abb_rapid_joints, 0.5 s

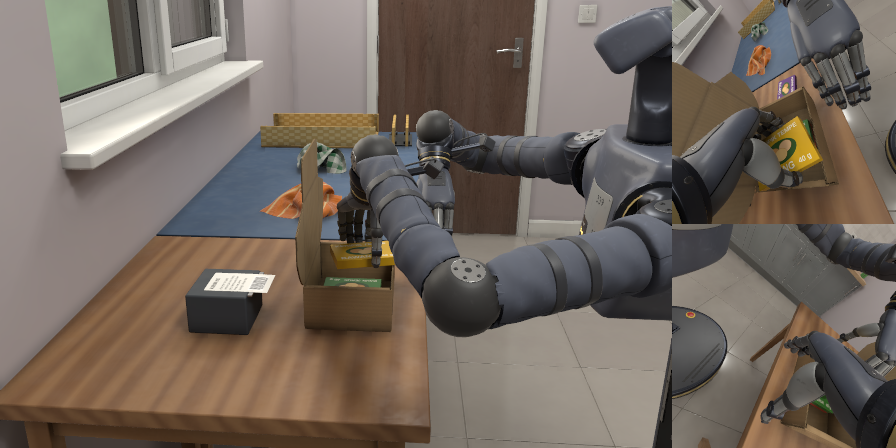R joints 72 53 -56 127 105 -77 -19, 369 -111 894, -1 0 -100, -2 100 0, 96, tips 15 -13 123, 21 106 124, 4 106 125, -12 107 122, -28 104 102. L joints 85 30 -69 101 92 -73 -4, 499 4 914, -1 1 -100, -28 96 1, 75, tips 15 -5 125, 21 -94 126, 4 -95 126, -12 -95 121, -27 -92 108. Torso joints 528. Base. Camera 426 1117 1368, 11 -93 -34, -99 -12 -1
T_ROB_R: MoveAbsJ [71.9,53.3,-56.1,126.8,105.3,-77.0,-19.0], vmax, fine, tool0;
T_ROB_R: g_MoveTo 96.0;
T_ROB_R: Set_thumb [14.9,-12.6,122.8];
T_ROB_R: Set_index [21.2,106.0,124.1];
T_ROB_R: Set_middle [3.9,106.5,125.3];
T_ROB_R: Set_ring [-12.3,107.1,121.7];
T_ROB_R: Set_little [-28.0,104.5,102.1];
T_ROB_L: MoveAbsJ [84.7,30.1,-68.8,100.5,92.0,-72.7,-4.4], vmax, fine, tool0;
T_ROB_L: g_MoveTo 75.2;
T_ROB_L: Set_thumb [15.2,-4.7,124.7];
T_ROB_L: Set_index [21.3,-94.4,125.9];
T_ROB_L: Set_middle [3.9,-95.3,125.5];
T_ROB_L: Set_ring [-12.4,-94.8,121.4];
T_ROB_L: Set_little [-27.4,-92.2,108.2];
Set_torso [528.2];
Set_base [0.0,0.0,0.0];

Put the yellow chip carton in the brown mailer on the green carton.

T_ROB_R: MoveAbsJ [71.8,53.4,-56.1,126.9,105.2,-77.0,-18.9], vmax, fine, tool0;
T_ROB_R: Set_thumb [14.7,-12.7,123.1];
T_ROB_R: Set_index [21.3,105.3,124.1];
T_ROB_R: Set_middle [3.9,106.6,125.3];
T_ROB_R: Set_ring [-12.3,107.2,121.4];
T_ROB_R: Set_little [-28.2,104.5,103.0];
T_ROB_L: MoveAbsJ [83.5,17.2,-68.3,82.1,97.3,-75.1,-26.8], vmax, fine, tool0;
T_ROB_L: g_MoveTo 60.4;
T_ROB_L: Set_thumb [15.5,-16.1,125.0];
T_ROB_L: Set_index [21.2,-88.2,126.7];
T_ROB_L: Set_middle [3.9,-92.8,125.5];
T_ROB_L: Set_ring [-12.2,-92.4,121.5];
T_ROB_L: Set_little [-27.1,-91.5,108.9];
Set_base [-0.1,0.0,0.0];
